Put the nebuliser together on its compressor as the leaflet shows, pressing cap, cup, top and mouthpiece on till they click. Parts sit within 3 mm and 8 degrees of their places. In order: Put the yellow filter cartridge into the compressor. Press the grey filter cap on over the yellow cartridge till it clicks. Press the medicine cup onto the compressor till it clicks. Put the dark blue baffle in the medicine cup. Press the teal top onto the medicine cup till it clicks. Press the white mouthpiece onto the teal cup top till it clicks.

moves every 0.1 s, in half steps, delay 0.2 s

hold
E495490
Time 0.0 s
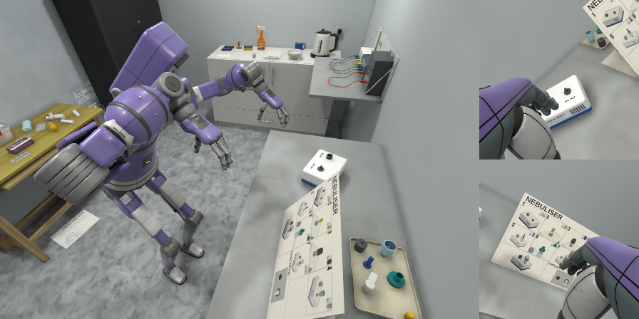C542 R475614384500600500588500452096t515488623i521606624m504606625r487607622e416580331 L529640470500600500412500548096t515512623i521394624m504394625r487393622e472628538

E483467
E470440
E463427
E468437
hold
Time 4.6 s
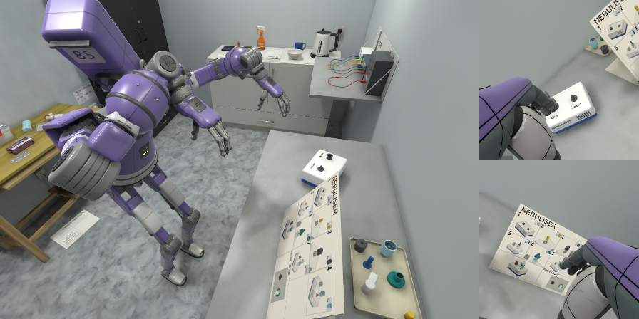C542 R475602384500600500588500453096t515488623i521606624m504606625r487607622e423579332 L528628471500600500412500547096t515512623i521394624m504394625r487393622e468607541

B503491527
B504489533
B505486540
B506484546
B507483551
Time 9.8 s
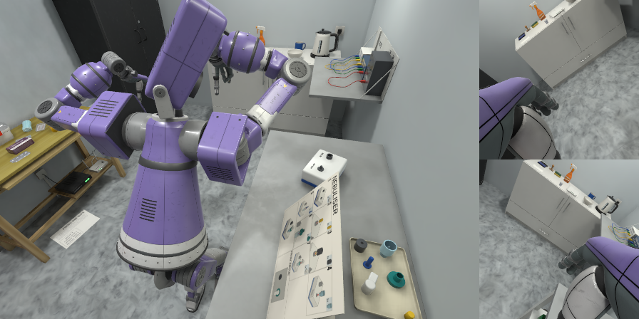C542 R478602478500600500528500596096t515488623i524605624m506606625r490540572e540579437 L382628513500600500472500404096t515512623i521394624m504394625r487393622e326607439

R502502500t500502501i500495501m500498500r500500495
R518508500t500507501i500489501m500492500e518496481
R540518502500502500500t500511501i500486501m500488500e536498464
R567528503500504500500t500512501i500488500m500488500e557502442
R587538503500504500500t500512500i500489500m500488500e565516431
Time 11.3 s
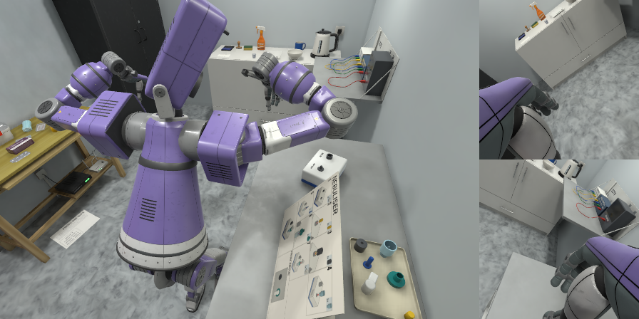C542 R534623469499600501558500581032t515523625i524570626m506571625r490540566e567596394 L382628513500600500472500404096t515512623i521394624m504394625r487393622e326607439

R601528453500538500500i500502500
R604528452500538500500r500500501
R601528453500538500500
R601528453500538498500
R601528453500540498500
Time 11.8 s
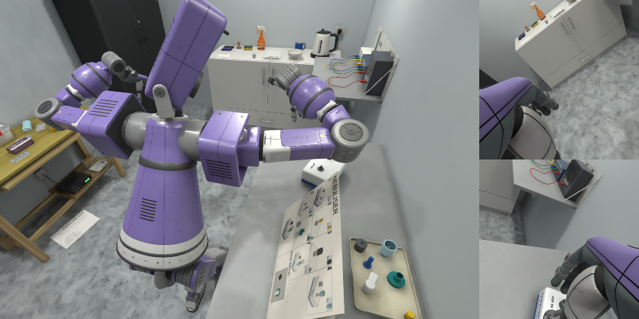C542 R560630457499600500582501558031t515524624i524570625m506569625r490540566e568601375 L382628513500600500472500404096t515512623i521394624m504394625r487393622e326607439

R599526453498538500500
R600528451498538500500
R602528451500538498500
R600530449500538498500
R594530448500538500500
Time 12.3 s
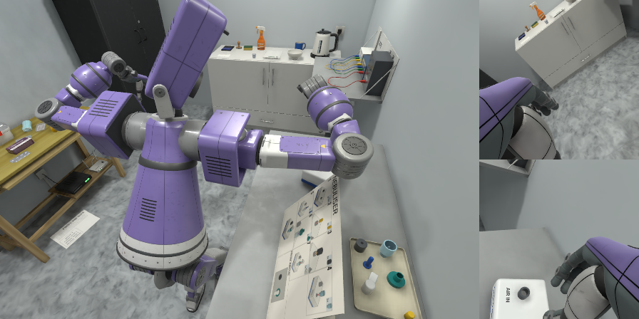C542 R587638445500600500597500526031t515524625i524570625m506569625r490540566e566603363 L382628513500600500472500404096t515512623i521394624m504394625r487393622e326607439

R589530442500538500500e498506481
R582532437500540498500e498508481
R573534429500540498500e496506479
R565536421500540498500e493504474
R550538412498540498500
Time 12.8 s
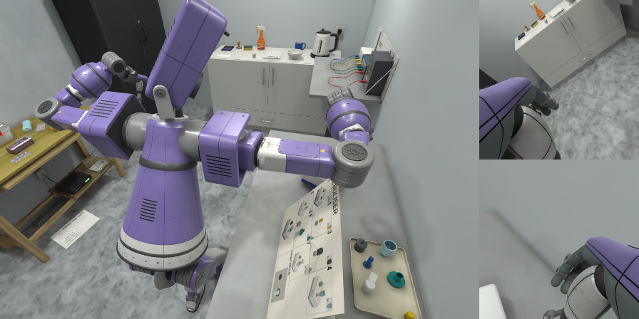C542 R609646429499600500600501491031t515524625i524570625m506569625r490540566e565604358 L382628513500600500472500404096t515512623i521394624m504394625r487393622e326607439

R535538407498538500500
R521536406500536500500
R512536413500532500500
R506528432500524500500
R504518452500516500500e490504480
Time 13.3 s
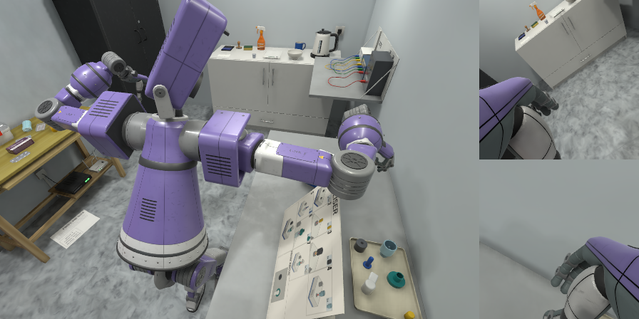C542 R618656406500600500591500459031t515524625i524570625m506569625r490540566e561604348 L382628513500600500472500404096t515512623i521394624m504394625r487393622e326607439

R501510474500508500500
hold
hold
R500500502498500500500
hold
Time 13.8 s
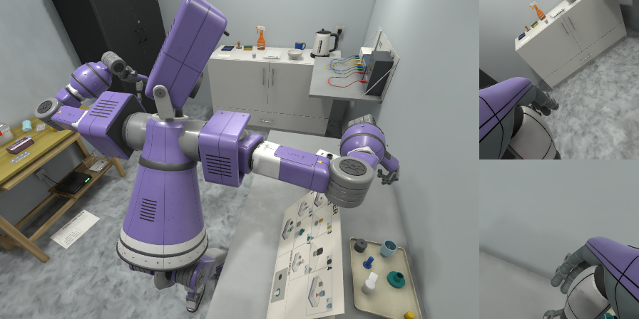C542 R618658399500600501588500452031t515524625i524570625m506569625r490540566e559604344 L382628513500600500472500404096t515512623i521394624m504394625r487393622e326607439

hold
hold
Re500492500
Re500480500
Re500468502
Re501466506
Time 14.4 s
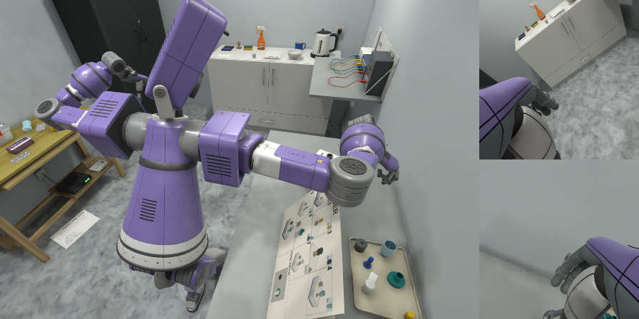C542 R618658399500600500588500452031t515524625i524570625m506569625r490540566e559603345 L382628513500600500472500404096t515512623i521394624m504394625r487393622e326607439

Re499470504
Re499464506
Re499466506
Re498466508
Re498464510
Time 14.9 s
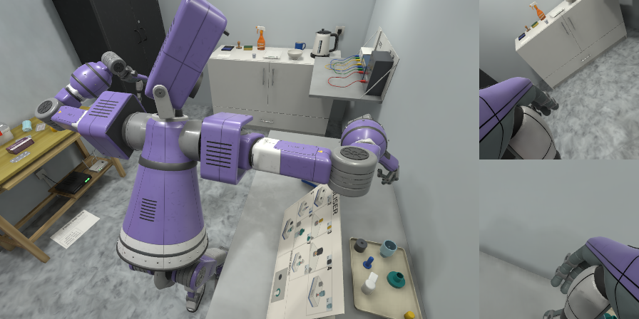C542 R618658399500600500588500452031t515524625i524570625m506569625r490540566e559594347 L382628513500600500472500404096t515512623i521394624m504394625r487393622e326607439

Re498462512
Re497460514
Re497458516
Re496458520
Re496458522
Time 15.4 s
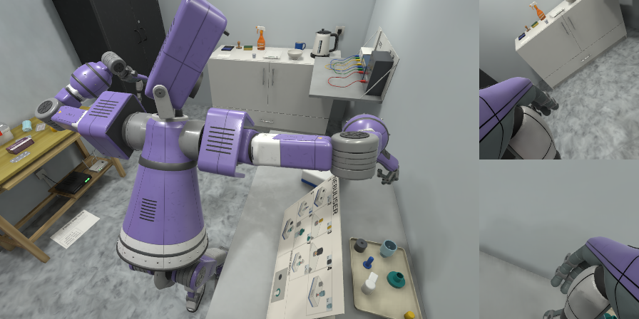C542 R618658399500600500588500452031t515524625i524570625m506569625r490540566e559584350 L382628513500600500472500404096t515512623i521394624m504394625r487393622e326607439

Re495456525
Re494454529
Re491452535
Re490452541
Re489454545
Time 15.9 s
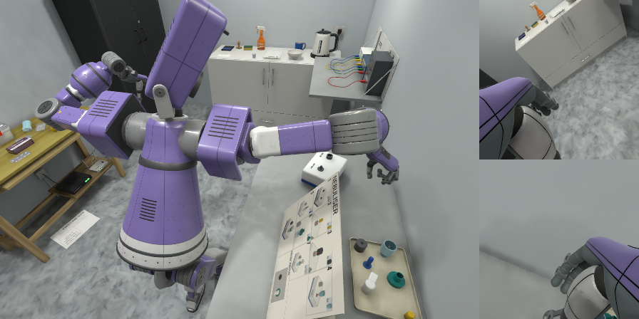C542 R618659399500600500588500452031t515524625i524570625m506569625r490540566e558573358 L382628513500600500472500404096t515512623i521394624m504394625r487393622e326607439

Re488454549
Re489460547
hold
hold
hold
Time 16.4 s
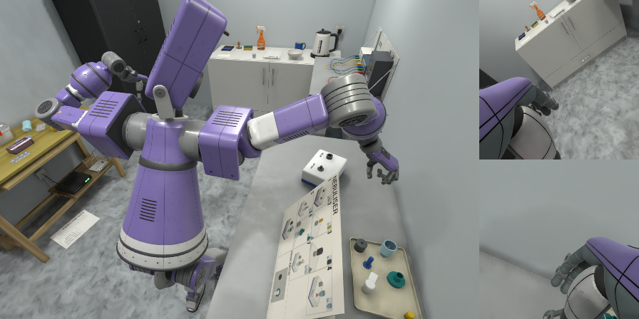C542 R618658399500600500588500452031t515524625i524570625m506569625r490540566e555563369 L382628513500600500472500404096t515512623i521394624m504394625r487393622e326607439

R501500496
R499500484500504500500
R497502465500510500500
R496510440500516500500
R495520422500518500500
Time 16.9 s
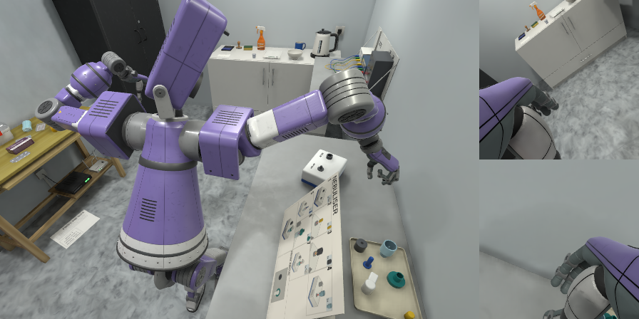C542 R618658397500600500587500451031t515524625i524570625m506569625r490540566e555562367 L382628513500600500472500404096t515512623i521394624m504394625r487393622e326607439

R496526409500522500500
R495530403500524500500
R494532397500526500500
R494534397500526500500
R494534397500526500500
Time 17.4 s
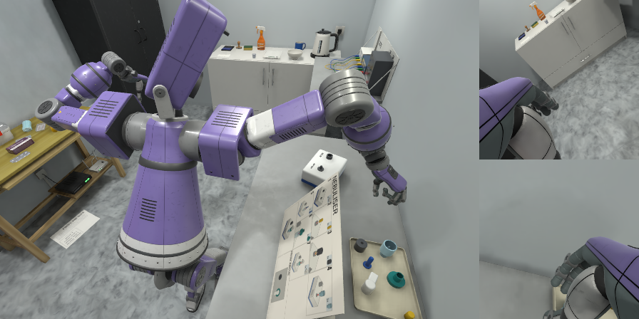C542 R617664375500600501576500435031t515524625i524570625m506569625r490540566e553562363 L382628513500600500472500404096t515512623i521394624m504394625r487393622e326607439

R494534397498526500500
R495532395498526500500
R495532395500526500500
R495534395500526500500
R494534397498526500500
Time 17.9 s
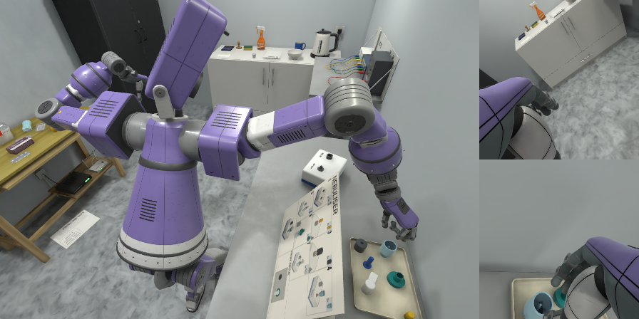C542 R615673348500600500559500420031t515524625i524570625m506569625r490540566e555567359 L382628513500600500472500404096t515512623i521394624m504394625r487393622e326607440

R494534399498524500500
R495532403498524500500
R497530405500524500500
R496530409500522500500
R497528414498520500500
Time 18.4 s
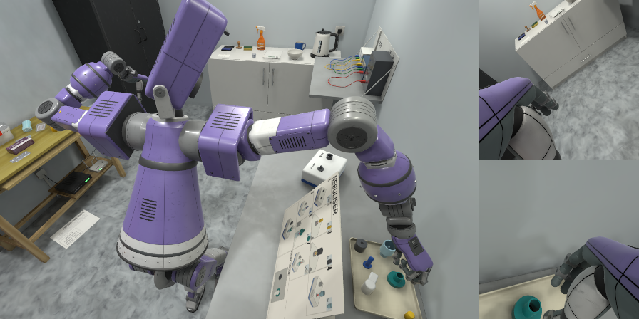C542 R614682322500600500540500408031t515524625i524570625m506569625r490540566e558576355 L382628513500600500472500404096t515512623i521394624m504394625r487393622e326607440

R495528422498520500500
R497524442500516500500
R497522463500510500500
R500512482
hold
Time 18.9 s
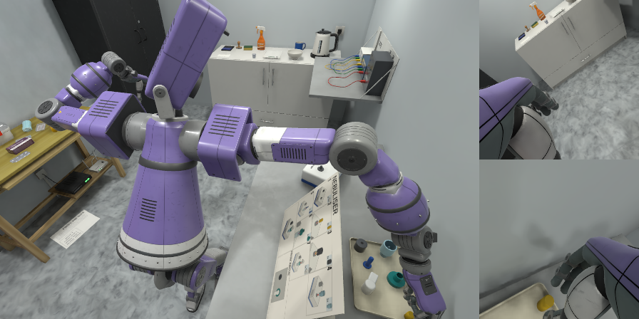C542 R613689303500600501524501403031t515524625i524570625m506569625r490540566e560588351 L382628513500600500472500404096t515512623i521394624m504394625r487393622e326607440

hold
hold
R500512500
R500524500498500500500t500503500i500498500m500498500
R502528500t500505499i500499500
